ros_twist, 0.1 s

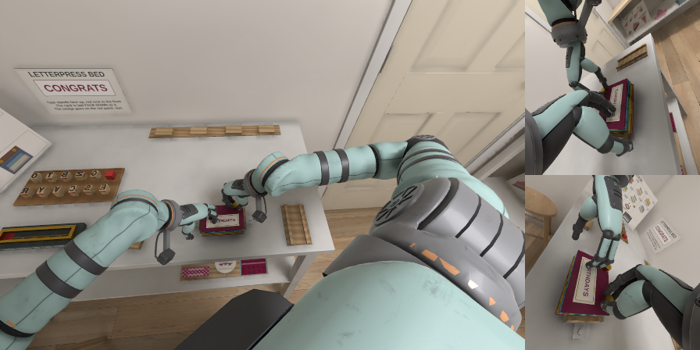R 364 -221 867, -1 0 -100, 91 42 0, 8, tips 13 31 103, 19 50 105, 3 53 105. L 367 -120 863, 1 -2 -100, -7 100 -2, 53, tips 13 -7 104, 18 -72 105, 3 -73 106. Base. Head -40 49. Camera 89 -50 1414, 45 -42 -79, -64 -77 5

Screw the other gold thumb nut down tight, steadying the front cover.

right_twist: {linear: {x: -0.010, y: 0.001, z: -0.003}, angular: {x: -0.02, y: 0.02, z: 1.41}}
right_gripper: {position: 0.010}
right_thumb: {thumb_x: 0.000, thumb_y: -0.012, thumb_z: 0.000}
right_index: {index_x: 0.000, index_y: 0.015, index_z: 0.001}
right_middle: {middle_x: -0.001, middle_y: 0.012, middle_z: 0.001}
left_twist: {linear: {x: 0.000, y: 0.000, z: 0.000}, angular: {x: 0.00, y: 0.00, z: 0.00}}
left_gripper: {position: 0.055}
left_thumb: {thumb_x: 0.000, thumb_y: 0.000, thumb_z: 0.000}
left_index: {index_x: 0.000, index_y: 0.000, index_z: 0.000}
left_middle: {middle_x: 0.000, middle_y: 0.000, middle_z: 0.000}
cmd_vel: {linear: {x: 0.000, y: 0.000}, angular: {z: 0.00}}
head: {pan: 0.00, tilt: 0.00}
